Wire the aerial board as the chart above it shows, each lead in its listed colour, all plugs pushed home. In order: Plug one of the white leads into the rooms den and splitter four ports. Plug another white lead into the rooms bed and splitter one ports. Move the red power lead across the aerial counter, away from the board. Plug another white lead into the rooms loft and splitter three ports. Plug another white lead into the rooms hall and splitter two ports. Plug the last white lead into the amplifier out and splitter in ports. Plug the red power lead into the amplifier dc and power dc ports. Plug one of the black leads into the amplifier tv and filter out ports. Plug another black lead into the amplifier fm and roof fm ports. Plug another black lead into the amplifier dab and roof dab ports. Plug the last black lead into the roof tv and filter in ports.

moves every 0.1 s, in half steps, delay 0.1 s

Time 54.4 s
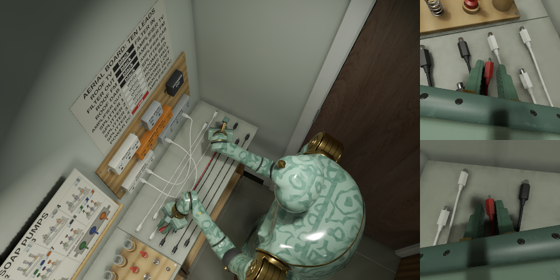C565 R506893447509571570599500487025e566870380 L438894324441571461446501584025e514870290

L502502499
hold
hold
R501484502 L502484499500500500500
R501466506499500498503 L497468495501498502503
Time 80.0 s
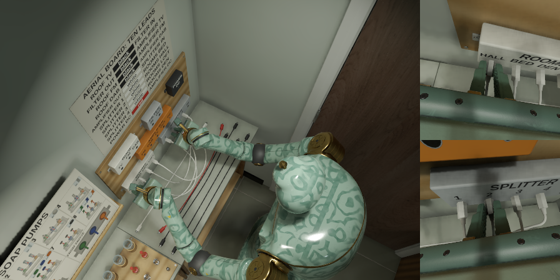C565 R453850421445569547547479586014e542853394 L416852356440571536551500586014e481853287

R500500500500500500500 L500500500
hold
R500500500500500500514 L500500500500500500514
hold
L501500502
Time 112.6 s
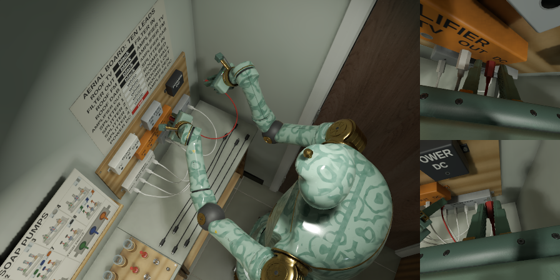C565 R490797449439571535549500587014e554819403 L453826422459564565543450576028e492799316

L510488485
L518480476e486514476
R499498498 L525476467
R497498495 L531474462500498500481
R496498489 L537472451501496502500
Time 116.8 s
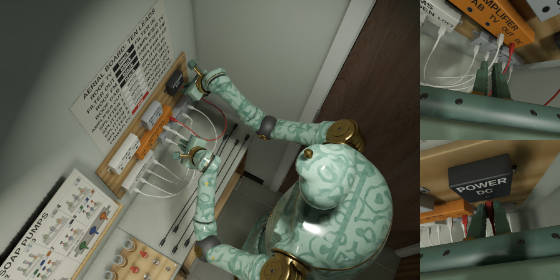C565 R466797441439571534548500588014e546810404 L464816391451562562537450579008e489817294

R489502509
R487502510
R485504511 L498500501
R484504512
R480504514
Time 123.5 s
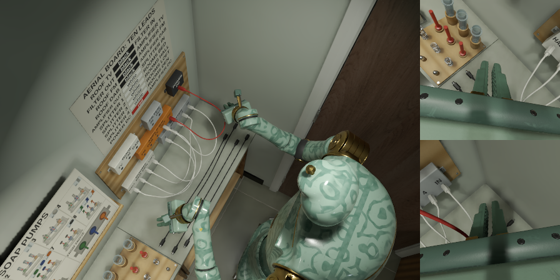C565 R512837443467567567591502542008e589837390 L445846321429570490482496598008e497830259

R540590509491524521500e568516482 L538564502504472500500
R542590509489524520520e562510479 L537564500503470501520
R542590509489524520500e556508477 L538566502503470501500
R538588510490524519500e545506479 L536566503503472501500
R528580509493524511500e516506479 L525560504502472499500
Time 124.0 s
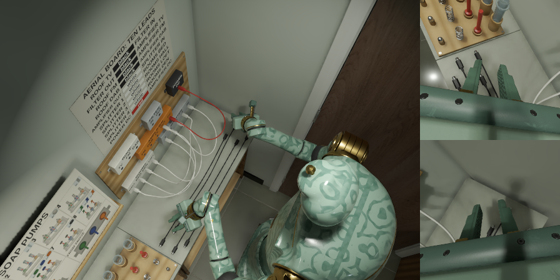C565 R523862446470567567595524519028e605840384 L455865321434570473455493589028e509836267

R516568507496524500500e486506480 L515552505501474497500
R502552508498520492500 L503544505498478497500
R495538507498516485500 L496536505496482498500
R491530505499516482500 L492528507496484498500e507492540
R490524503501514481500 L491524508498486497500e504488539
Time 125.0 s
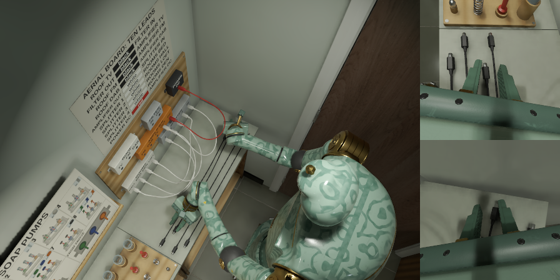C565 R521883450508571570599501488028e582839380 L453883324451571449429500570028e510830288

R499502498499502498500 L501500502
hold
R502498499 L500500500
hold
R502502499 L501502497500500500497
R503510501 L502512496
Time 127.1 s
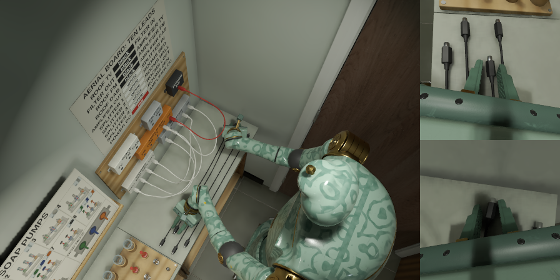C565 R521893450509571570599500487028e580838381 L454894323450571449428500570025e510828290

hold
R502502499500500500472 L502504499500500500475
hold
R500504500
hold
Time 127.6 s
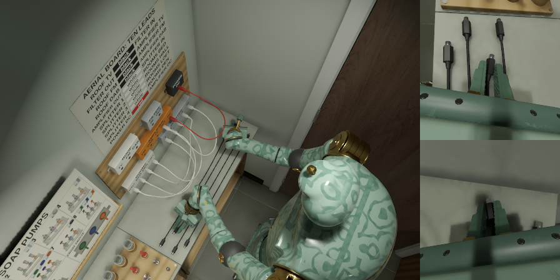C565 R522892450509571570599501487014e580838381 L455894323450570449428500570014e510828291

hold
R501504502
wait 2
L500502500500500500518
L500500500
L502500499
L502498499
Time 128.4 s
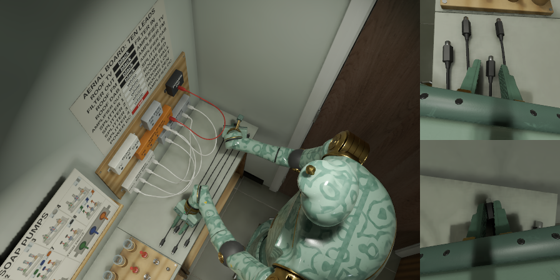C565 R521892450509571570599500487014e581838381 L455894323451570449428501570032e510828291

L502486499
L503474501
L503466501
L502462499e500510484
L501462497e499508487
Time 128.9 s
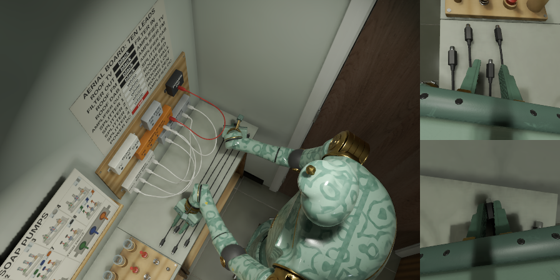C565 R521892450509571570599501487014e581838381 L455888323451571449428500570032e511830288

L501470497
L502482499
hold
hold
hold
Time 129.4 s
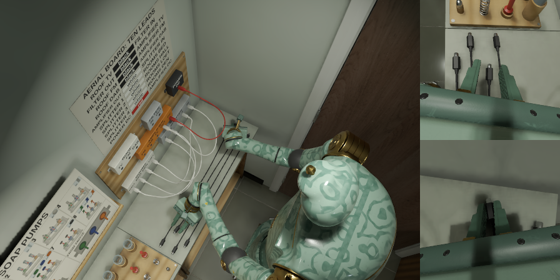C565 R521892450509571570599501487014e581838381 L456882323451570449428500570032e512831286

L498514504500500500493
L494528506
L494532506
L496530505
L498526501
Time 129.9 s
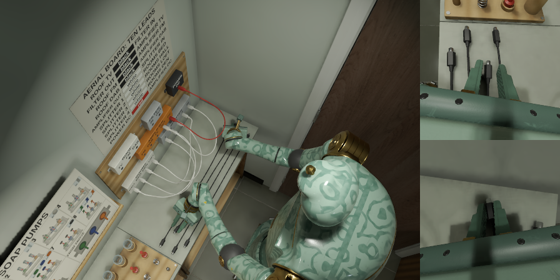C565 R521892450509571570599501487014e581838381 L454889324451570449428501570025e510829289

L498522501
L501520502
L501518502
L500510500
L500504500
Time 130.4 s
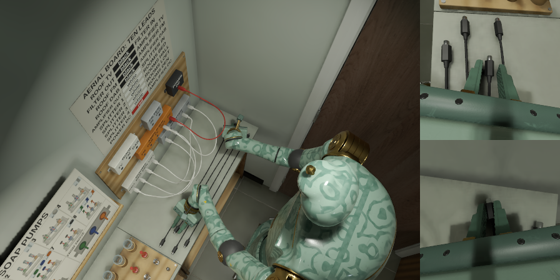C565 R521892450509571570599501487014e581838381 L454894324451570449428501570025e509827292

L500504500502500499475
hold
hold
hold
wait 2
R502486499 L499488498
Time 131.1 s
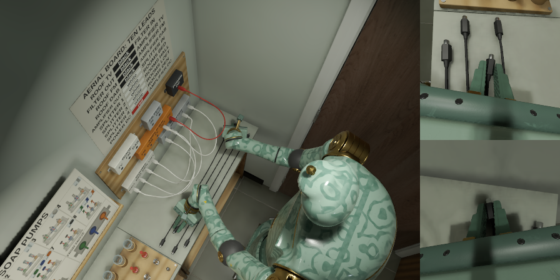C565 R521892450509571570599501487014e581838381 L454894324451570449428500570014e510827291

R502472496499498498500 L502470499500502500500
R513468490500492500500e532508496 L506458499500510500500
R524472482500486500500e554512494 L510454497498518501500
R525472474500480504500 L513452499498526501500e508524449
R518466471500476509500 L514450501498530501500e504522447
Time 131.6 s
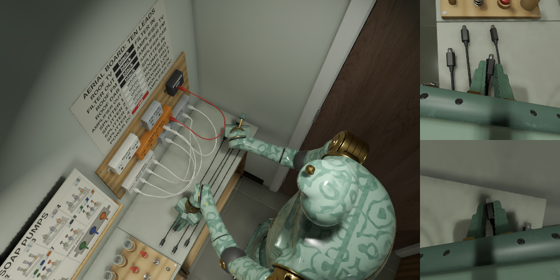C565 R525886447503571570600501495014e592841379 L456884324446571455436500577014e512833281

R505450468500476516500 L513448502498528501500e503516457
R491432468497476523500 L508444507498528501500
R481420471496476525500 L504440516500528500500
R476412474495476524500e534496511 L502440524500528500500
R472408479495478519500e514494517 L501448527498526501500
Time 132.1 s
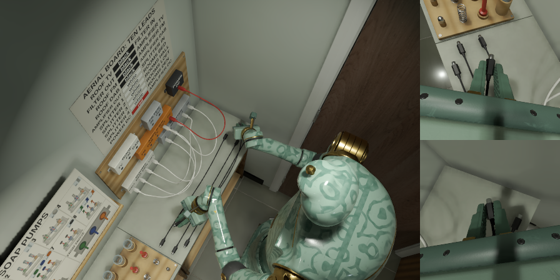C565 R524868438473570566596519518014e606842379 L458869327436571472460500592014e511836273

R467404487496478516500e493494520 L500458528498522501500
R466400492496478514500e476496523 L497464531500518500500
R465400495494478510500e462494526 L498464533500518500500
R465400495494480510500e450492526 L499464535500520500500
R464400493494480510500e443488525 L497462536500520500500
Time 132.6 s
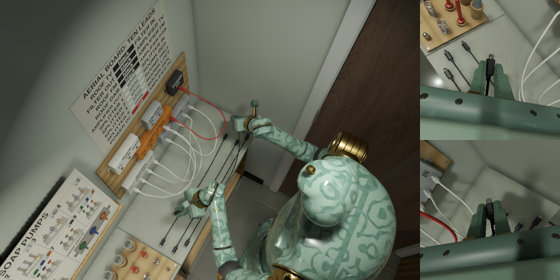C565 R516844435453568556588532535014e602841383 L458859335431571483477501597014e508834274

R466402492496480509500e437486527 L496462537501520502500
R467400494496480509500e431480528 L497462539503520501500
R467402494496480509500e425474529 L497464539502520499500
R464402493496478509500e421466531 L499464542503520498500
R460408495500476504500e423458535 L499462547508522498500
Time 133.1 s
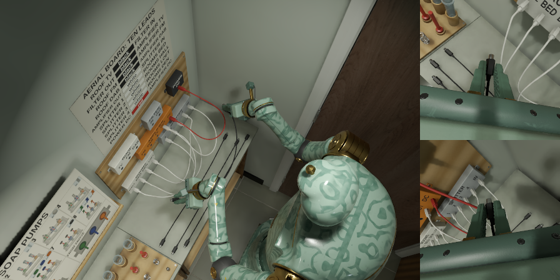C565 R505814433436565541575542551014e579834393 L457847347429571499498499600014e501829279

R459418496505474497500e430450540 L499458551511524499500
R460436498509474495500 L498456557514526497500
R463454500512476493500 L499452563520528495500
R465466499515478489500 L500454564522528494500e462468501
R466474501515480487500 L501456562524526493500e463468500
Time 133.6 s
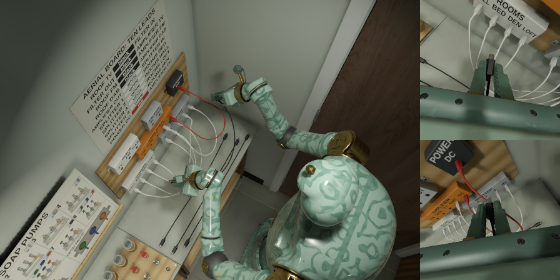C565 R494796432430565530562534571014e565821402 L456835363435571526522486596014e492821282

R466480501517480486500 L501458562526526492500
R468482500518480487500 L500462564526526492500
R468484497516482488500 L499470567524522493500
R469486494516486488500 L497480568523516492500
R472490488517492490500 L493490573520512491500
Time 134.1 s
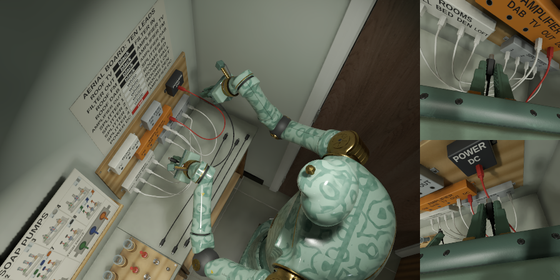C565 R485791432434570528551514585014e558812407 L456826382448566554540463584014e487814285

R474494483516496491500 L491500574518508492500
R479496484512498493500 L493504561515504494500e502478531
R486498487509498495500 L493504545510504497500
L498502524506502499500
R500500496
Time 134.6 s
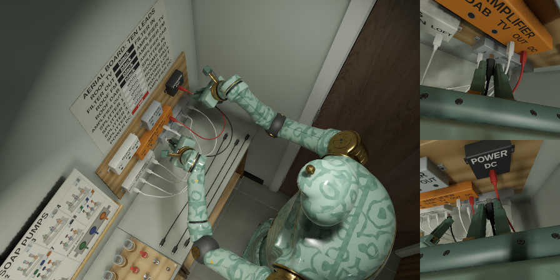C565 R479790429438571534549500587014e555809406 L454826398455562565543451576014e488809293

hold
hold
hold
hold
L489498497498504497500
L476494495496508493500
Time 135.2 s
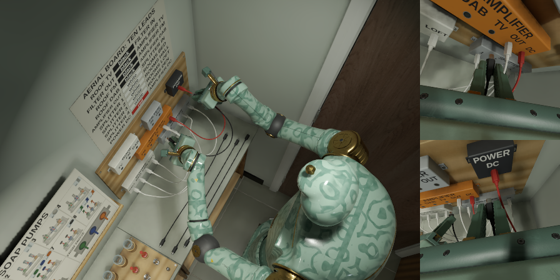C565 R479790429438571534549500587014e555810405 L453827398456561565543450575014e487808292

R500498500 L471492498496510493500
L471494502498508497500
L476496507
L480496509
L483498507
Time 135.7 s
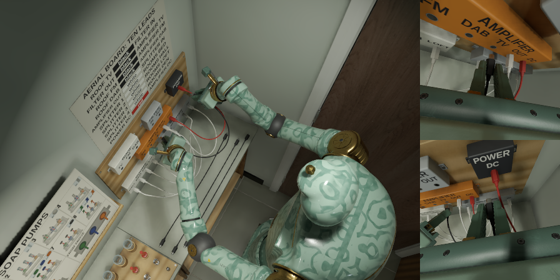C565 R479790429438571534549500587014e555809406 L446825399462565567545450574014e485803294

L486498508
L486500508
L485500506
L482502508
L480502509
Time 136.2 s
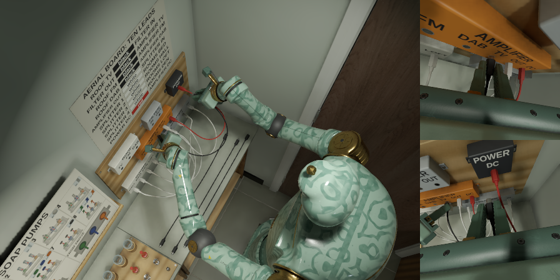C565 R479789428438571534549500587014e555809405 L443825401463565567546450574014e485800297

L482502508
hold
L487502505501498502500
hold
L489502504
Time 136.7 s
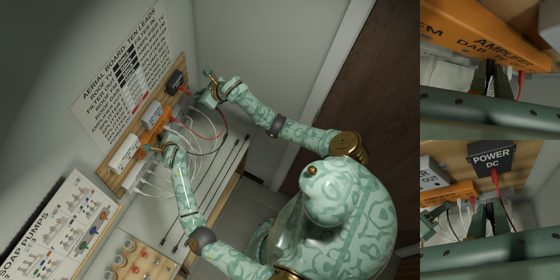C565 R479789428438571534549500587014e555809405 L442825401464565566545450574014e485799297

L493502504501500502500
L498502501500500500500
L500502500
L500502500500500500514
hold
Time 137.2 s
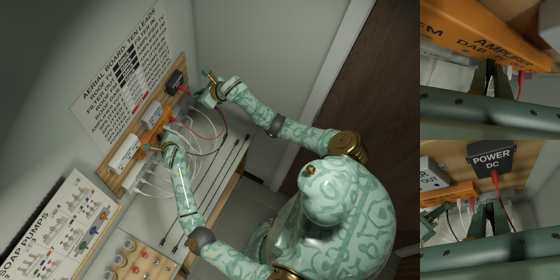C565 R479790429438571534549500587014e554809406 L442825401464565566545450574014e485800297

hold
hold
L504496495
L513486483
R501498497 L521478472
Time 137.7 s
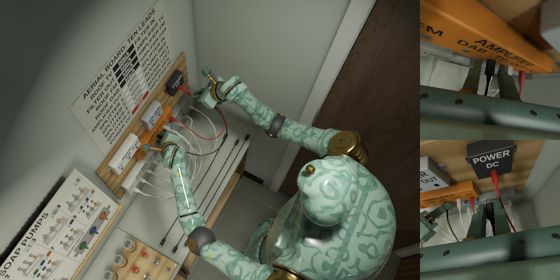C565 R479790429438571534549500587014e554809406 L442825401464565566545450574028e484801295

R499498494 L529474463501498502500
R496498489 L535474452502496503481
R488500475 L532484436503490505500e492534445
R480500461 L526496421503486505500
R472498447 L510514412500488504500
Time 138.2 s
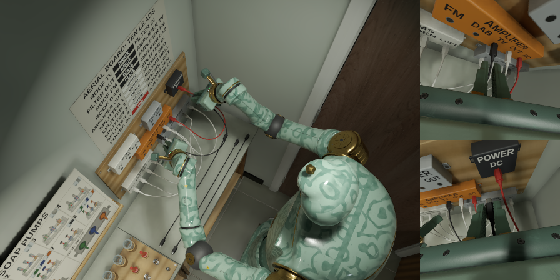C565 R477790425438571534549500587014e552809403 L450819387458563566543450575008e482810281

R467498438 L491528408499490503500
R463502438 L479534411501492502500
R460510442 L479534418500494500500
R458524455 L485524442500496500500
R458534466501500502500 L492512470
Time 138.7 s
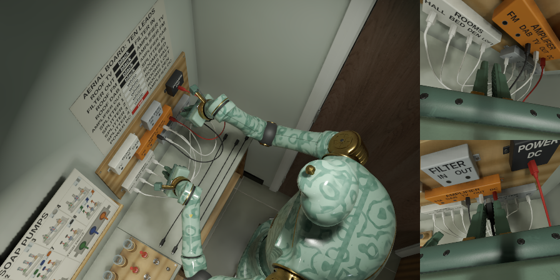C565 R466792409439571534549500587014e545808395 L448827364452562562538450578008e483817261

R463538480 L499506489
R472534491
R485518497 L500500500499498498500
hold
R500500500
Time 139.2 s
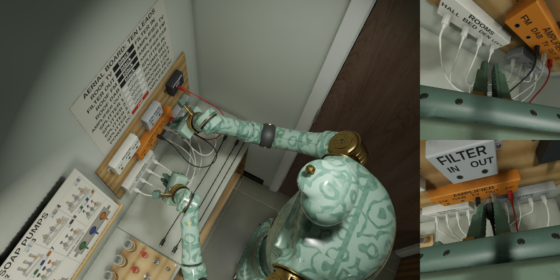C565 R458799405438571535549500587014e545809395 L447828361452562562536450578008e483818260

hold
hold
hold
L502498499
hold
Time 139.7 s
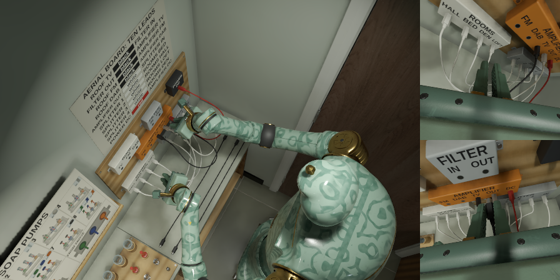C565 R458800405438571535549500587014e545809395 L447828361452562562536450579008e483818260

hold
hold
R492492509499500498500
R480486518
R474486519499500498500
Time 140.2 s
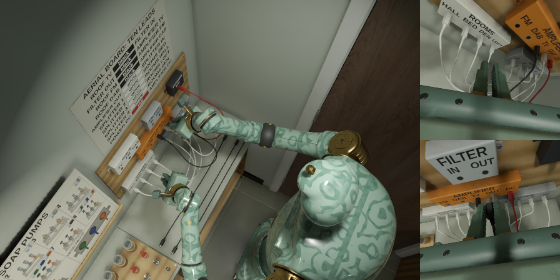C565 R456799407439571534549500587014e544806395 L447828361451562562536450579008e483818260

R475490517
R478492515500498500500
R480496514
R484498512
R486498508
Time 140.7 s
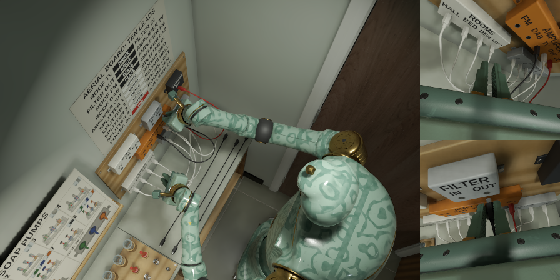C565 R450797411439572534548500588014e541800397 L447828361451562562536450579008e483818260

R487500505
R485500506
R481500511
R477502513
R476502514
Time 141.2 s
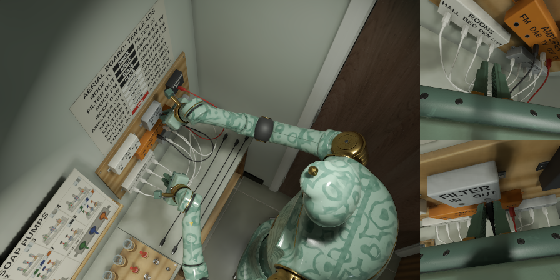C565 R448797412441573533548500588014e540797396 L448827361451562562537450578008e483818260

hold
hold
R484502509
R491502505
R500500500
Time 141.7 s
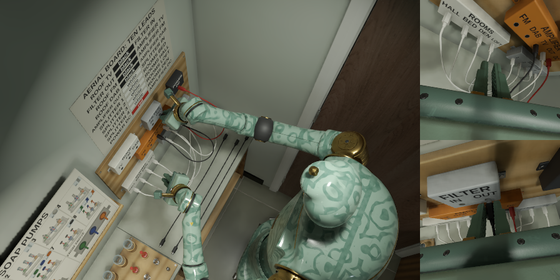C565 R448797412441573533548500587014e540799396 L447828361451562562536450579008e483818260

R507500496
R515500489
R522500485e510514501
R528506480500502500500
R532510475
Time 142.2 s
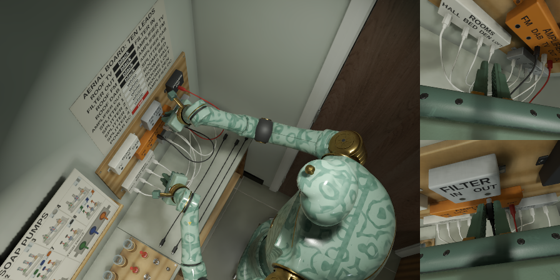C565 R452797409439571534548500588014e543803396 L447828361452562562536450579008e483817260

R530510476
R526508481501500502500
R515504489
hold
hold
